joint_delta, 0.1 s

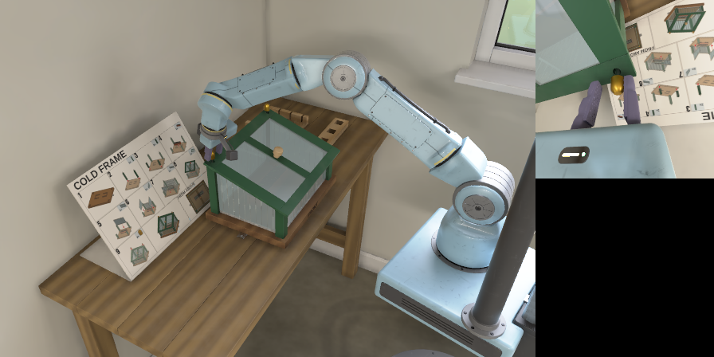R joints -12 53 19 64 -43 61 18, 718 234 229, 27 0 -96, -3 100 -1, 34. Torso joints 587. Base. Camera -173 988 1018, 53 -59 -60, -75 -66 -1

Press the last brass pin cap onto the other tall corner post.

R500500500500500500500499 B500500500
